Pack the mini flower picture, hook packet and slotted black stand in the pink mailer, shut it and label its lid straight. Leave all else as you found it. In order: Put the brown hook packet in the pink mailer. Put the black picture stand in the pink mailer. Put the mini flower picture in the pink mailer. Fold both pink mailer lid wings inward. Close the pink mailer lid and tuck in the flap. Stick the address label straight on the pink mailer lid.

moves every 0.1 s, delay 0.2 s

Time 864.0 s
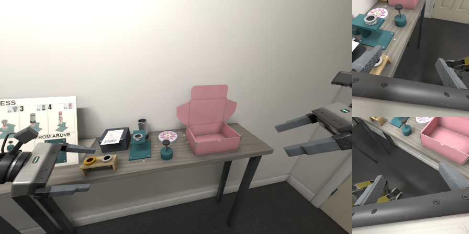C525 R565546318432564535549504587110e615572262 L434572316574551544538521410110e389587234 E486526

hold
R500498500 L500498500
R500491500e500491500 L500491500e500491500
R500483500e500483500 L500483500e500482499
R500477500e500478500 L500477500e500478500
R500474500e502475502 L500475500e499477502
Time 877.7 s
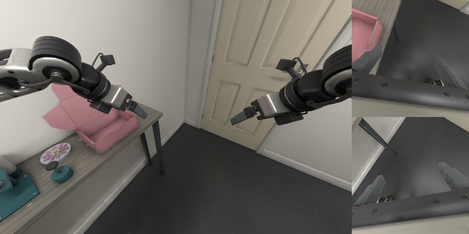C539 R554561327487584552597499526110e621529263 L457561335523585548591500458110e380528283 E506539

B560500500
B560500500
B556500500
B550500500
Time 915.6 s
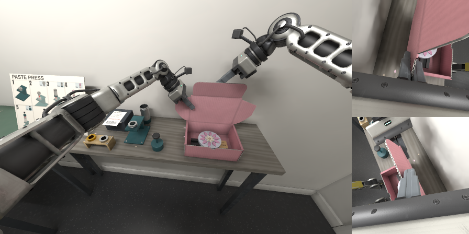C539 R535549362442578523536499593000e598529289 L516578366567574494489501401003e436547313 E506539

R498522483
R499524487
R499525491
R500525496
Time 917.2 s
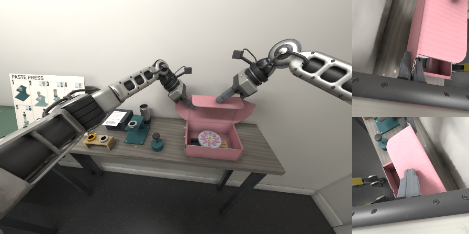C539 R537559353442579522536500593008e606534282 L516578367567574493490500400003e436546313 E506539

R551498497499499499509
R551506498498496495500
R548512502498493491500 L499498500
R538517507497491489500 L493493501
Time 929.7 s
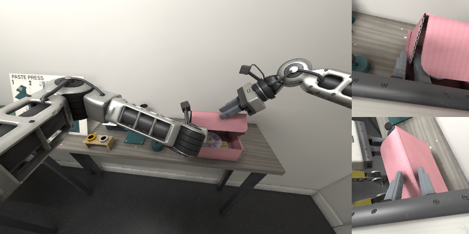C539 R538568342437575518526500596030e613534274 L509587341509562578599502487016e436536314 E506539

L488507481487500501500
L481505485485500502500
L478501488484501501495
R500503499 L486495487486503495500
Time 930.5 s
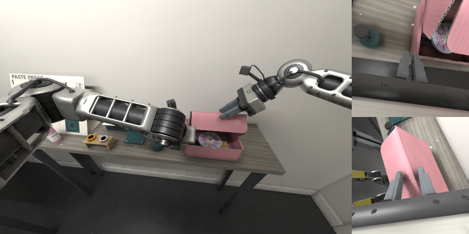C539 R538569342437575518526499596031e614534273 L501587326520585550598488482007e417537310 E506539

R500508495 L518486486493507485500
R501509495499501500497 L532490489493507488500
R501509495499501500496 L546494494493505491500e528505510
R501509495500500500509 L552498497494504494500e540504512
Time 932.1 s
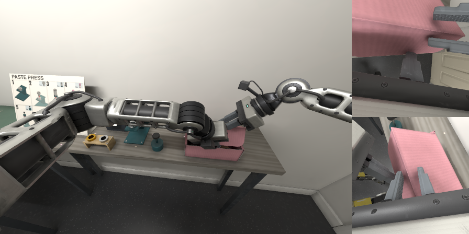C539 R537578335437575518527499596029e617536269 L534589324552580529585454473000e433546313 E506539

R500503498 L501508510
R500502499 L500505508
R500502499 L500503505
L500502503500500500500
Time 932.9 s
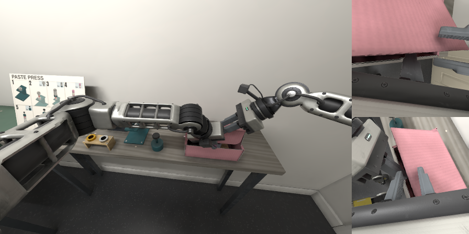C539 R537580334437575518527500596029e617537268 L535593329553580528584454472000e433548312 E506539

R500506497 L499507499
R499507496 L498506499
R499509495 L497504499
R499510495499500500500 L494500498
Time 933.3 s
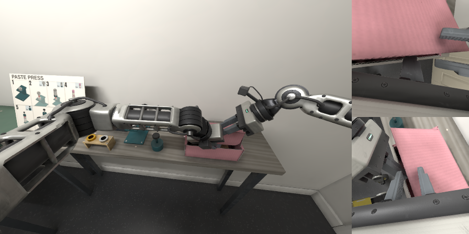C539 R537582333437575518527499596030e617537267 L534596328553580528585454472000e433550312 E506539

R500512494 L488496493
R499514494 L482493488e483495498
R499515495 L474488487e474490497
R499516495 L466483489500501501510e467486495
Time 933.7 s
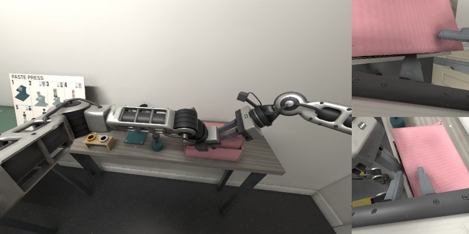C539 R537586331437575518527500596030e618538266 L530595326553580529584454472000e430550312 E506539

R500516496 L460483494502503503506e463485492
R500516497 L457487500504506506500e463484489
R500515498 L459494506506509509500e469483489
R500514498 L463500510507511511508
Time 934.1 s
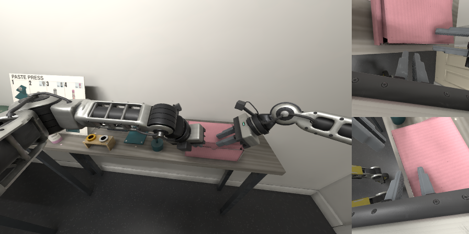C539 R537593329437575518527500596029e618541265 L512588323550581529585459467002e412543308 E506539

R500512499 L464502511508511512500
R500510499 L463501511508511511506
R500508500 L463501512508511511500
R500507500 L464502512508511511504
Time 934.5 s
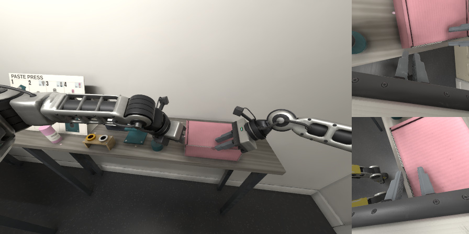C539 R537597329437575518527500596029e618542265 L498588326542585531584476452013e404538304 E506539

L465502513508511512500e480489486
R500507499 L464502513507511512504
L464501513507511511500
L464502513508511511503
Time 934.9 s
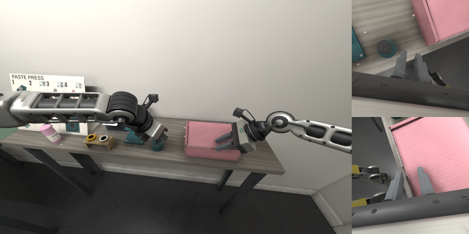C539 R537598329436575519527499596029e618543265 L482589332533587535577497436021e394535297 E506539

L464501513508511512500
L464501513508511512504
L464501514508511511500
L464501513508511511503
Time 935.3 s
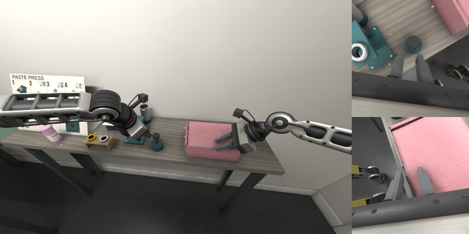C539 R537598329436575519527499596029e618543265 L466589337525588540563517425028e386533289 E506539

L464501513508511511500
L465501513508511511504e487496479
L465500514508511511500
L464500514508511512503
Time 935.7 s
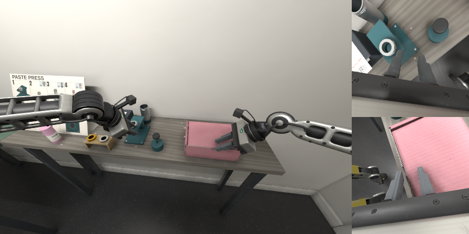C539 R537598329436575519527499596029e618543265 L447590343517586549543538418035e378532278 E506539

L464501513508511512500
L465501513508511511504
L465500513508511511500
L465500513508511511503
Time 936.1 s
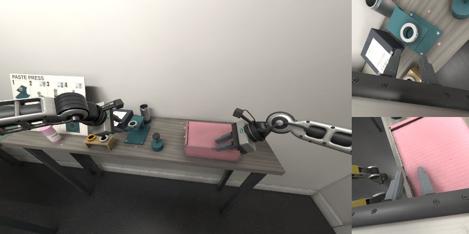C539 R537598329436575519527499596029e618543265 L432590348511582557521554418042e373533269 E506539

L467500513508510511500
L469500512507509510500
L476500509505508507500
L484500506503505505500
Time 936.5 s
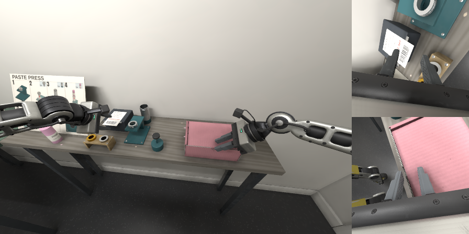C539 R537598329436575519527499596029e618543265 L418589353508577564501564423045e371534263 E506539

L492500504502502503500
hold
hold
hold
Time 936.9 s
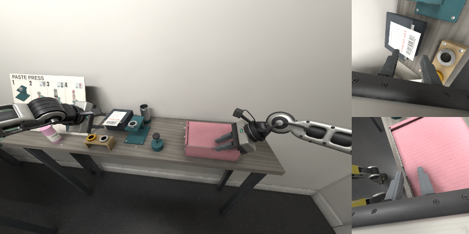C539 R537598329436575519527499596029e618543265 L412589355508574567491567426045e370534259 E506539

hold
L501501501
hold
L501501502
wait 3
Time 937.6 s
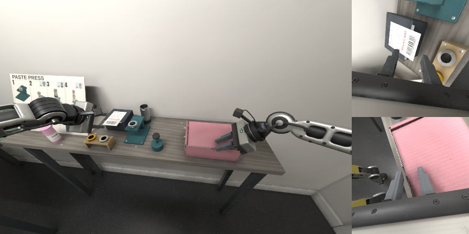C539 R537598329436575519527499596029e618543265 L413590355508574566492567426045e370534259 E506539

R501499501 L500506506
R503491503498499499497 L501512512
R509487511499498499500 L501514515
R514488517500497499494 L500513513
R517491521500497499500 L501512511
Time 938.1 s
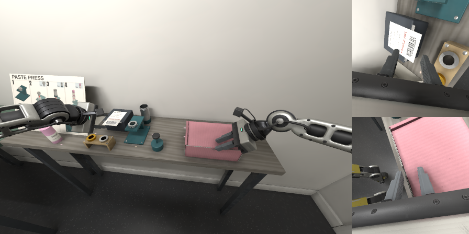C539 R537597329437575517526500596028e618542265 L413592357508574566492567426045e371534262 E506539

R518492523500496498497 L502511510
R519493523501496498500 L501509509
R518494522501496498496 L501509507500500500460
R518495522500496498500 L500505504500500500460
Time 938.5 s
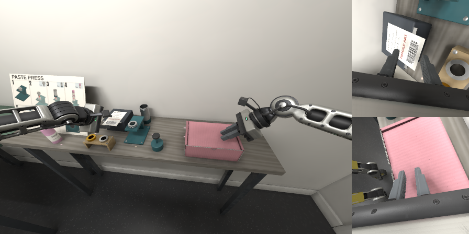C539 R544592338437577514521500598019e616542269 L413597363508574566492567426045e373535267 E506539

R518495522500497499500e491497513 L500501501500500500460
R515495519501497499500e492496511 L500499500500500500488
R512497514e493497511 L499505496
R506499508500499499500 Le499497500
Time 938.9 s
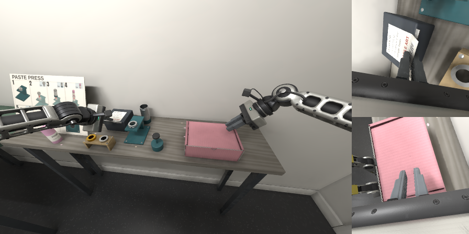C539 R552590348438578511516499599015e612541275 L413598365508573567492568427003e374536269 E506539

R502499502500500499497 L499505494
L500499497
R500500500500500500500 L500492500
L501484505
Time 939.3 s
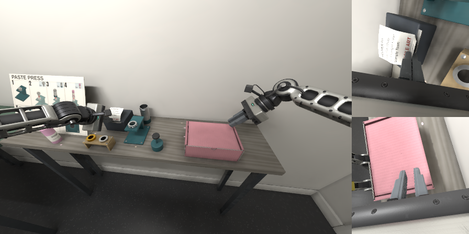C539 R556589352439579510513498599012e610540277 L413597365508573568492568428000e373535269 E506539

L501480508
L501477508
L501473509
L501470509
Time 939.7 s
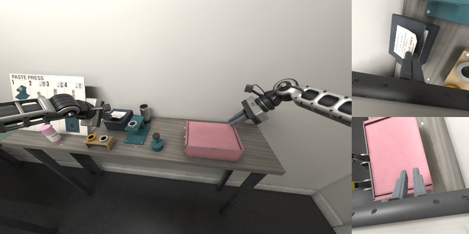C539 R556589352439579510513498599012e610540277 L413590367508574566492567426000e374533270 E506539

L502468507
L504464501
L509463494
L525472490
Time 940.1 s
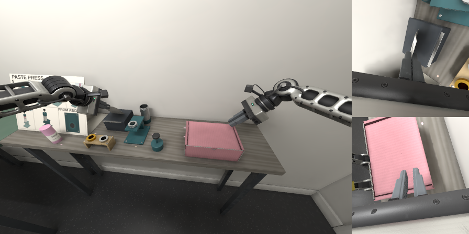C539 R556589352439579510513498599012e610540277 L414577370508575566492567426000e374530271 E506539

L542483489e508490514
L551490489e512488520
L553493488e516488524
L553494488
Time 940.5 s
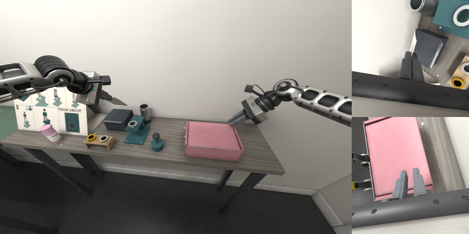C539 R556589352439579510513498599012e610540277 L425566367508574566492567426000e376527274 E506539

L553494488
L554494488
L554495488
L553497489
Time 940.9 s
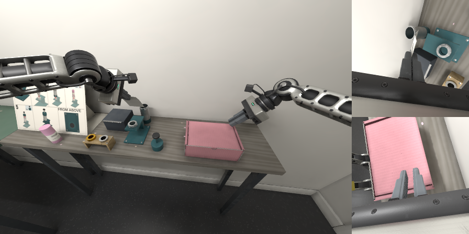C539 R556588352439579510513498599012e610540277 L448563362507574566492567426000e384522285 E506539

L553498489e540489529
L553501488e544489527
L553504488e545492524
L553507488
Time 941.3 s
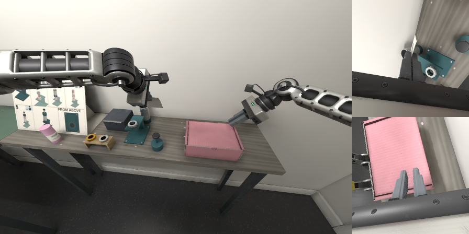C539 R556588352439579510513498599012e610540277 L472561357507575566492567426000e399518299 E506539

L553509489
L553510489
L552510488
L552510488500499499500
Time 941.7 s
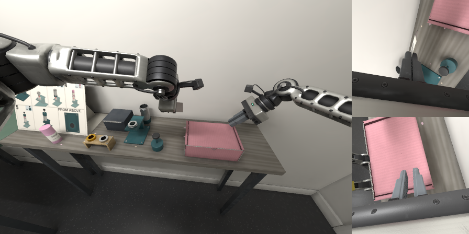C539 R556589352439579510513498599012e610540277 L496564352507575566492567426000e420516309 E506539

L552509488
L551509489
L547509490
L536507492
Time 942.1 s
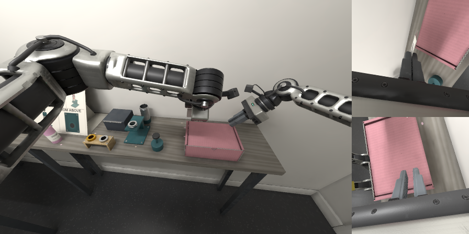C539 R556589352439579510513498599012e610540277 L519569347507575566493566426000e444518313 E506539

L524505494
L512502497
hold
hold
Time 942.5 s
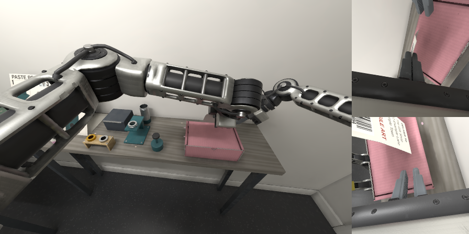C539 R556589352439579510513498599012e610540277 L535572344507575566493567426000e460521311 E506539

hold
hold
hold
hold
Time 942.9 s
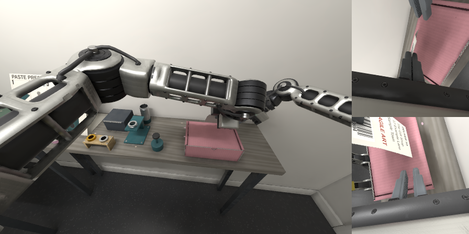C539 R556589352439579510513498599012e610540277 L536572343507574566493567426000e461521311 E506539

L499500500
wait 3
L500505505
L501510509
L501512508
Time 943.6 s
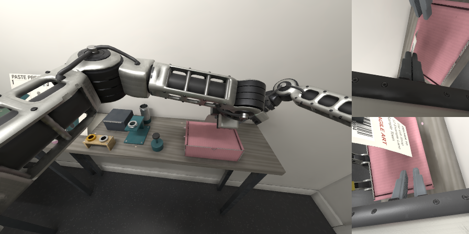C539 R556589352439579510513498599012e610540277 L536572344507574566493567426000e461522311 E506539

L501510505
L500508503
L500508500
L500510497
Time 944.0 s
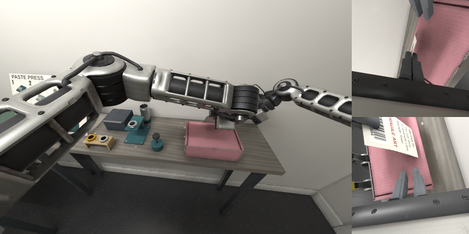C539 R556589352439579510513498599012e610540277 L536576347507575566493567426000e461524311 E506539

R499500500 L500512494
R492503501 L499513492
R483506503 L498513491
R477508503 L498514490
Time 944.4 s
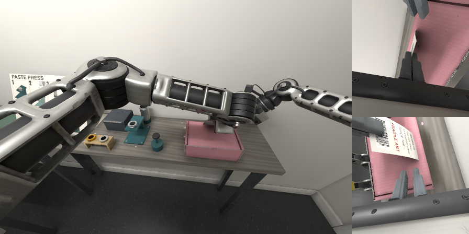C539 R556589352439579510513498599012e610540277 L536581346507575566493567426000e461526311 E506539

R475508504 L499516489
R477509503 L499517490
R480510502 L499516491
R486510500 L500514492
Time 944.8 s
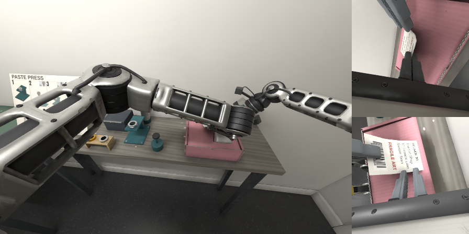C539 R547592353439579510513498599012e607542281 L536587341507574566493567426000e462529312 E506539

R492510499 L500512494
R495509499 L500507496
R496508499
R498506499
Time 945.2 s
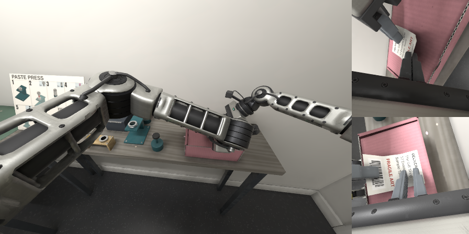C539 R540596353439579510513498599012e604544283 L535593338507574566493567426000e463532311 E506539

R499504498 L500500500
R499499495
R498495490
R498496488500500500500
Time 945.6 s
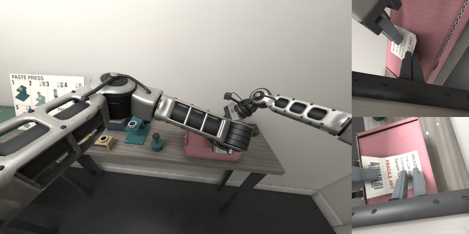C539 R539597353439578511514497599012e604544283 L535594338507574567493567426000e463533311 E506539

R499501488
R500506491
R500508494500500500500 L500500501500500500514
R500508496
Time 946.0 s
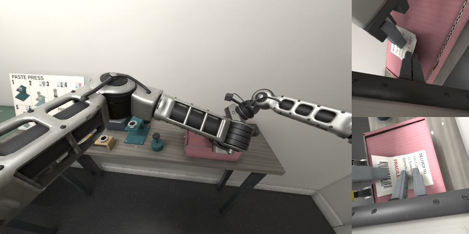C539 R539596349439579511514497599011e607544280 L535594337507575566493567426000e463532311 E506539

hold
hold
R500505499
hold
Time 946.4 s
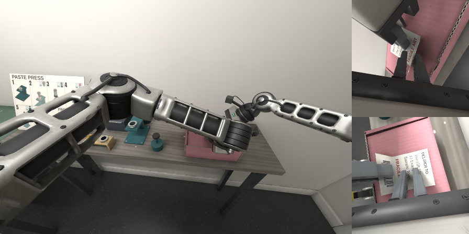C539 R538597347439578511514497599012e608544279 L535594338507575566493567426014e463533311 E506539

L500500499
L499500494
L498499488
L495495484
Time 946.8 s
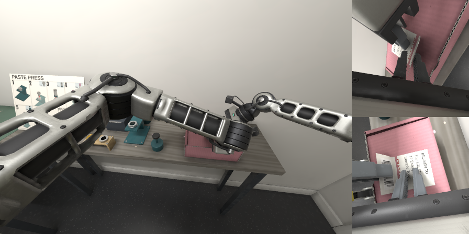C539 R538597347439578511514497599012e608544279 L535594337507575566493567426014e463532311 E506539

L491491481500500500506
L482486484499499498500
R500504498 L474481489497497496517
R500498496 L468481500494494494500
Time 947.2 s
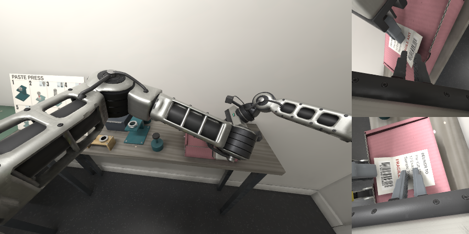C539 R538597347439578511514497599012e608544279 L533592331507574566493567426020e462531312 E506539

R500491492 L466483509491492491516
R499489488 L465484513491492490500
R498493483501500500500 L465485514491492490516e449496499
R498498482 L466485514491491489500e450497495
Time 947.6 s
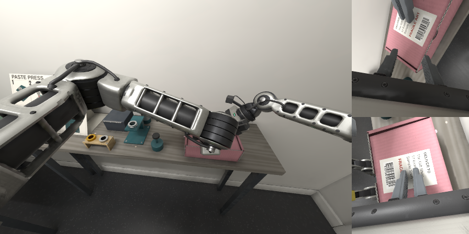C539 R538595345439579511514497599012e610543277 L518583330511580560508559420053e440527314 E506539

R498501484 L467486514491491489514e453499492
R499505489 L469487513491492490500
R499509493 L471487512492493491507
R500512495 L478490509494495494500
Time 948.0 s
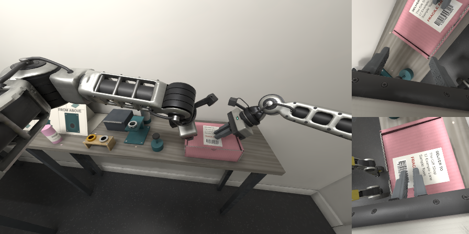C539 R538595338439578512514496599012e613542273 L505577335516584552525547415083e424527312 E506539

R500510497 L485493506496496496500
R500506498 L493497504
R500503499500500499500
R500494499
